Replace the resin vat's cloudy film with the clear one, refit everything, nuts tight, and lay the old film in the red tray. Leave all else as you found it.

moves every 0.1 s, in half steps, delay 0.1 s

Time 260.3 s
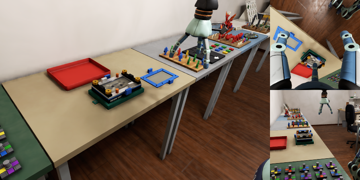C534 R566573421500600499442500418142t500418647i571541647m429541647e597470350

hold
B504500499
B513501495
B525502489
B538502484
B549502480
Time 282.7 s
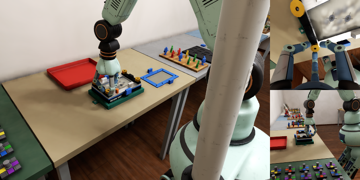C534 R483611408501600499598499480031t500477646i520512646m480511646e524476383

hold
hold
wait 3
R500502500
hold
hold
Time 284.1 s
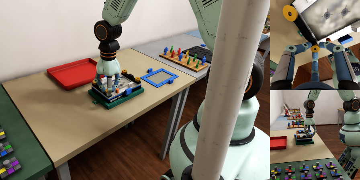C534 R483612408501600499596499472023t500480647i517510646m483510647e524476383

R500500500500488500500t500502499i498499499m503499499
R500500500500450500500t500506497i493496496m507496496
R500500500500406500500t500511495i489493493m512494493
R500500500500388500500i488491493m514494493
R500498500500384500500
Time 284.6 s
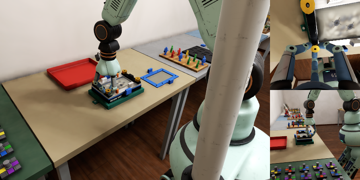C534 R483612408501600499598499521020t500482646i515510646m484507646e524476383

R501498501501382501500
R499498501501382501500
R499498501500380500500
R499498501500384500500
R499498501500384500500
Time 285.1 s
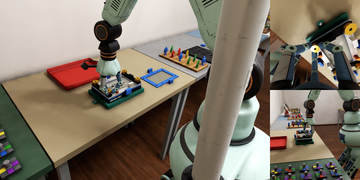C534 R483612408501600500524500597020t500482646i515510646m484507646e524476383

R500498500500384500500m514496493
R500498500500384500500
R499498501500382500500
R500498500500384500500
R499498499500384500500
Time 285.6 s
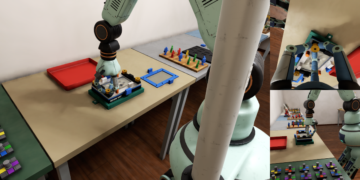C534 R483612408501600500423501564019t500482646i515509646m485507646e524476383

R499498499500384500500
R500498500500384500500
R500498500500384500500
R499498499500384500500i489490493m514496493
R499498499500382500500
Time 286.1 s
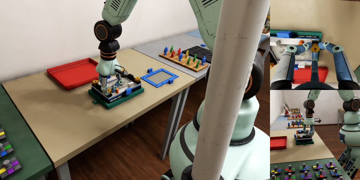C534 R483612408501600500408500461020t500482646i516509646m485508646e524476383

R501498499500382500500
R501498499500382500500
R501498499500384500500
R501498499500382500500
R501498499500382500500
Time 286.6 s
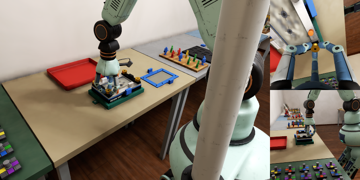C534 R483612408501600499495499400019t500482646i516509646m485508646e524476383

R500498500500382500500
R501498501500390500500
R501498501500434500500
hold
R501498501500496500500
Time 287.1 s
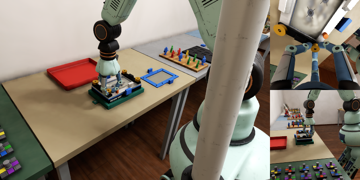C534 R483611408501600499573499431020t500482646i516509646m485508646e524476383

hold
hold
R501498501500504500500t500507497i491493495m510497495
R501496501500512500500t500502499i497498498m504499498
R501496501500552500500t500499500i501501500m499500500
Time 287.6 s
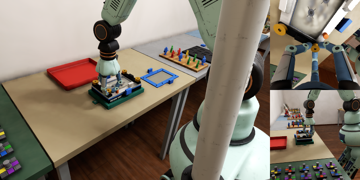C534 R483611408501600499572499431020t500482646i516509646m485508646e524476383

R501498501500596500500t500497500i503501500m497501500
R501498501500616500500i502501500
R500500500500618500500
R500500500500618500500
R500500500500620500500m499501500
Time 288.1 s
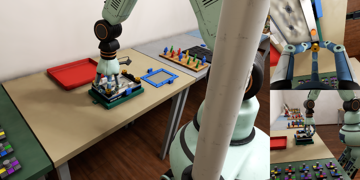C534 R483611408501600499487499401026t500479646i519510646m482510646e525476383

R500500500500618500500t500499500i501501500
R500500500500618500500t500498500m498501500
R500500500500616500500m499501500
R499500499500616500500t500499501
R500500500500618500500t500499501
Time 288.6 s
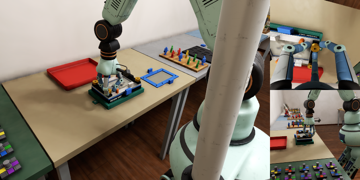C534 R483611408500600500405500469030t500477646i520511646m480511646e525476383

R500500500499616501500
R500500500499616501500
R500500500499620499500
R500500500499618499500
R500500500500616500500
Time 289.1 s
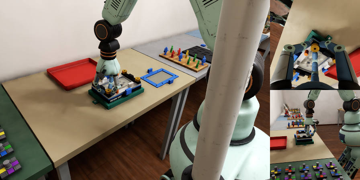C534 R483611408501600499431501572030t500477647i520511646m480511646e525476383

R500500500500618500500
R500500500500620500500
R500500500500618500500
R500500500500616500500
R500500500500616500500
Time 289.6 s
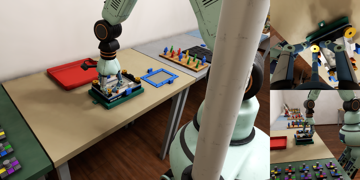C534 R483611408501600499534500594030t500477647i520511646m480511646e525476383

R500500500500618500500
R500500500500618500500
R500500500500620500500
R500500500500618500500
R500500500500608500500
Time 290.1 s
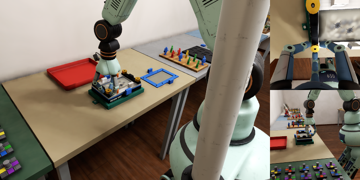C534 R483611408501600499600499509030t500477647i520511646m480511646e525476383

R500500500500568500500
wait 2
R500500500500500500500
hold
Rt500505500i496498501m503498501
R500500500500498500500
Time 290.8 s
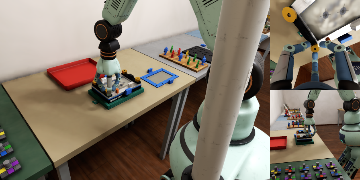C534 R483611408500600499595499468030t500477647i520511646m480511646e525476383

Rt500505500i496498500m504498500
R499502499500496500500t500505500i494497500m505497500
Rt500500499i498499500m503498500
R501500499500496500500t500504498i493496497m506497497
R501500499500488500500t500508496i488493493m510494494
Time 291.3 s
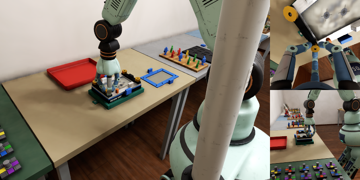C534 R483611408500600499596499471022t500481647i517509648m484509648e524476383

R500502500500450500500t500512495i485492491m514492492
R500500500500406500500m513493493
R499500499500388500500
R499500499500382500500
R500498500500382500500
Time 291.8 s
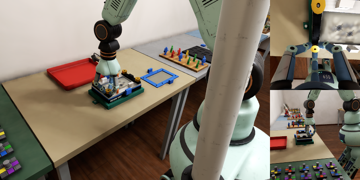C534 R483611408501600499591500540020t500482646i515509647m484509647e524476383

R501500499500382500500
R501500499500382500500
R500498500500384500500
R500500500500384500500
R500500500500380500500
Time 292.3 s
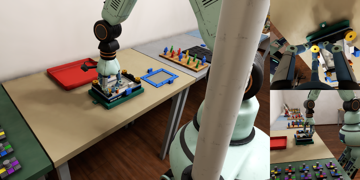C534 R483611408501600499503501600020t500482646i515509646m484509647e524476383

R500498500500384500500
R500498500500382500500
R500500500499380501500i487492493m514493492
R500500500499382501500
R500498500501384501500
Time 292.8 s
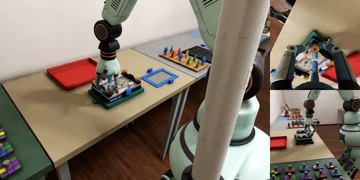C534 R483611408501600499412501547020t500482646i515509646m484508646e524476383

R500498500501382501500
R499498501500382500500
R499498501500382500500
R500498500500380500500
R499498499500382500500
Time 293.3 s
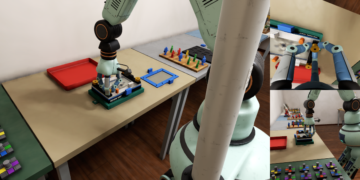C534 R483611408501600499419500441020t500482646i515508646m484509646e525476383

R499500499501384501500
R500498500501382501500
R499498499500384500500
R499498499500384500500
R499498499500382500500
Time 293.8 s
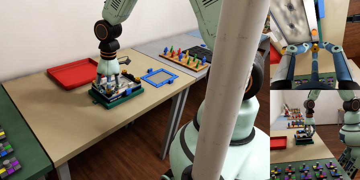C534 R483611408501600499517499402020t500482646i516508646m485509646e525476383

R499498499500390500500
R500498500500430500500
hold
hold
hold
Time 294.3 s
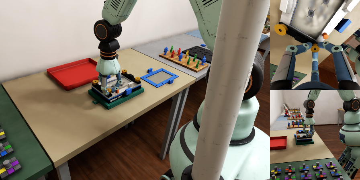C534 R483611408501600499573499431020t500482646i516508647m485509646e524476383

Rt500506498i493496497m507496497
R500498497500510500500t500499500i499500500m501500500
R500498497500548500500t500498500i502501500m498501500
R500498500500588500500t500496500i503502500m496502500
R500500500500604500500i502503499
R500500500500608500500
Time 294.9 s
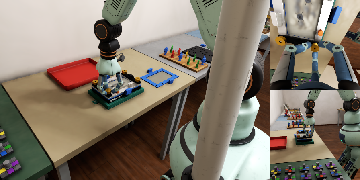C534 R483611408501600500535499406026t500479647i519510647m482511646e525476383

R500500500500608500500t500499500i502501500
R500500500500608500500i501501500
R500500500499610501500t500499500
R500500500499608501500
R500500500499608499500
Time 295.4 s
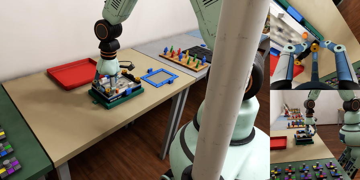C534 R483611408500600499437500422030t500477647i520511647m480511647e525476383

R500500500499608499500
R500500500500606500500
R500500500500608500500
R500500500500608500500
R500500500500610500500
